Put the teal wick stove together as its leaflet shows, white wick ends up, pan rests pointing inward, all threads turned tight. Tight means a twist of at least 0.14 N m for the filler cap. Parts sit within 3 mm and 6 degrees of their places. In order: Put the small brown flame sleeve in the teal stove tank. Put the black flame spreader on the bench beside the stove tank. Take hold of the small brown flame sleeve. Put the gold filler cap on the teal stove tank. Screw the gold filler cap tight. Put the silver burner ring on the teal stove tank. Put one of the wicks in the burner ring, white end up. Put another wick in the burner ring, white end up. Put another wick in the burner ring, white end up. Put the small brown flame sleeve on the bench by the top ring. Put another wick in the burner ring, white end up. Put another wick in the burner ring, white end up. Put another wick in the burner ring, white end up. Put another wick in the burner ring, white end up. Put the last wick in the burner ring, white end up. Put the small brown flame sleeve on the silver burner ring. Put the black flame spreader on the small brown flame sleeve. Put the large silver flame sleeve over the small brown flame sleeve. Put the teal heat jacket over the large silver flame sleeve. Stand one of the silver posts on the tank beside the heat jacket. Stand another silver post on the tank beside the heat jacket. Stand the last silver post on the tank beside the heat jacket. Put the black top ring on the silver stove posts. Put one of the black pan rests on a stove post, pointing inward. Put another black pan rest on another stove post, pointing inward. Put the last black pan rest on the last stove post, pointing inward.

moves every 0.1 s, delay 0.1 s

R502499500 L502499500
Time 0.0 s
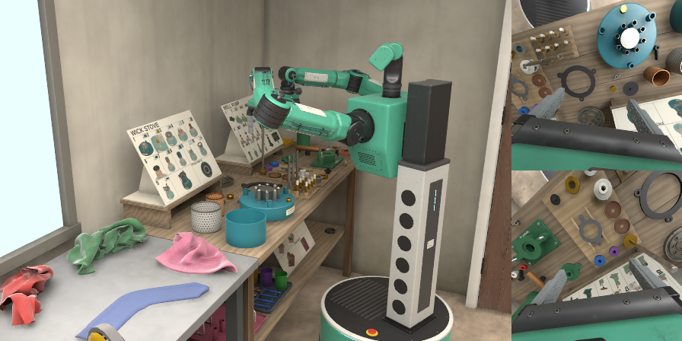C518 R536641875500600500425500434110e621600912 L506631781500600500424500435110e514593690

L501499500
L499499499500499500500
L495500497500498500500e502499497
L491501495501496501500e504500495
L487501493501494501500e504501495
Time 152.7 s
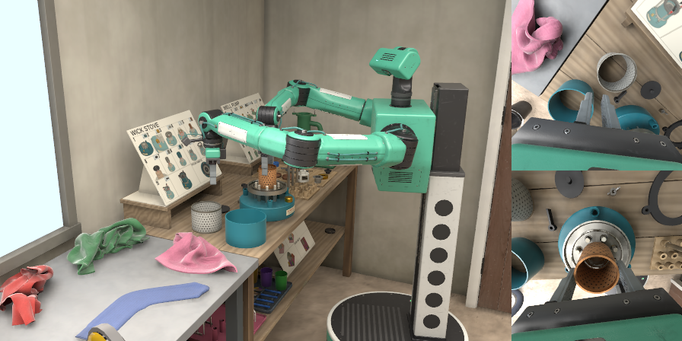C518 R511663743500600500530500596068e545601830 L463657693499600501490499600017e535610633

R501499501
hold
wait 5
R501500501500500500511 L502499510500495500500
R501497501 L502500519500489500503
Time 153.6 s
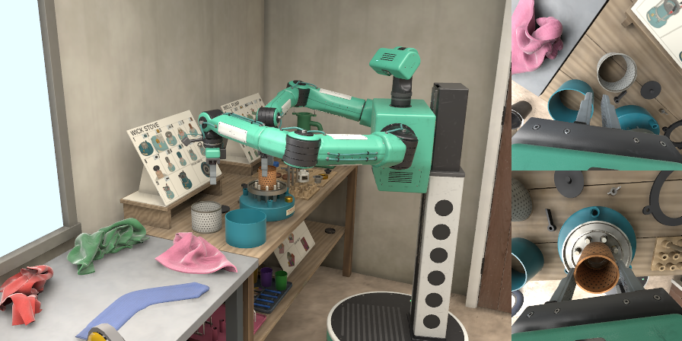C518 R511664743500600500530500596068e545601830 L463657693499600501490499600017e535610633

R501486502 L502507527500485500500e490501518
R501475503 L502516531500482500500e489504520
R502475508 L502521532500481500500e488507522
R504481517 L503522533500481500504e487508525
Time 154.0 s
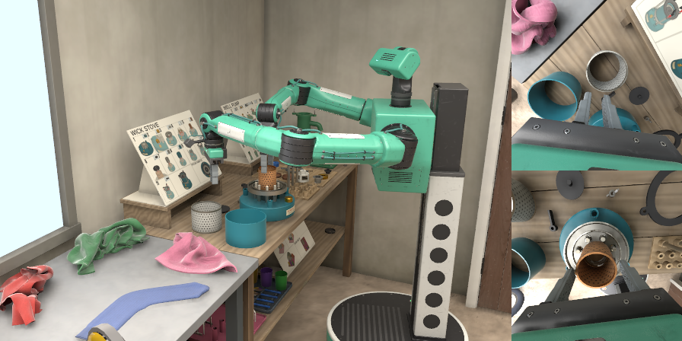C518 R511658744500600500530500595079e546599830 L463661703500600501469499595020e531611639

R505487532 L502523534500481500500
R506489545 L502524533500481500500
R507492551 L503525533500481501500
R507494553 L503525533500481501503
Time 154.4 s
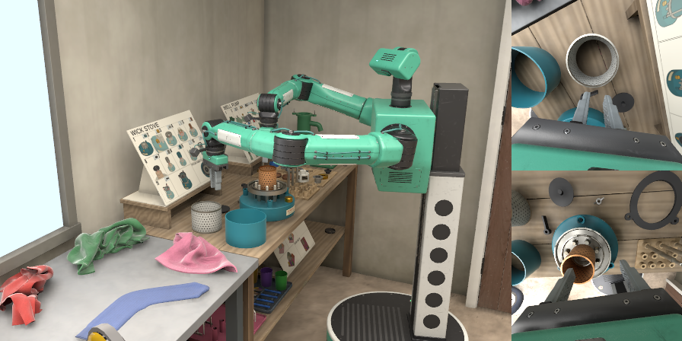C518 R512652756500600500530500596079e550596842 L463671717500600500443500582024e527615649

R507496552 L502525532500482500500e491512528
R506497552 L502525532500482500500e492510529
R506497553 L502525532500481501500
R507498553 L502525532500481501503
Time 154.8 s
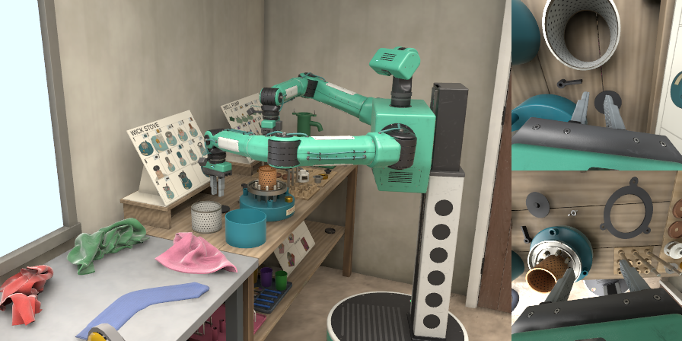C518 R515650779500600499529501596079e560597861 L464683732500600500422500563027e523619660

R507499552 L502523530500482500500
R507499551e529505532 L502520527501484500500
R507499552e530505530 L502511516501490501500
R507499551e530507528 L502502504500497501500
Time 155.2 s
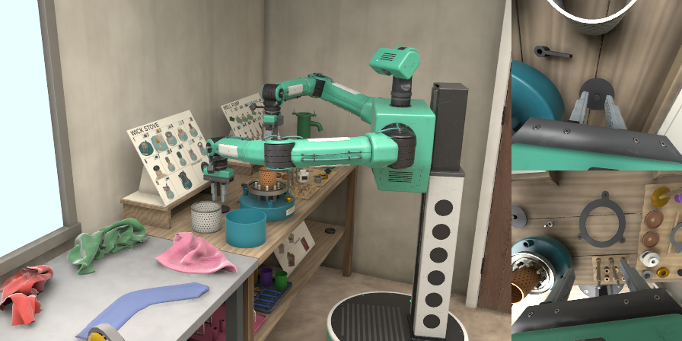C518 R517650802500600499530501596079e572599877 L464694745501600500408501539030e521625672

R507500551e530509526 L501498499
R507501551e529510523
R506501552e529509521
R506501552e529509519
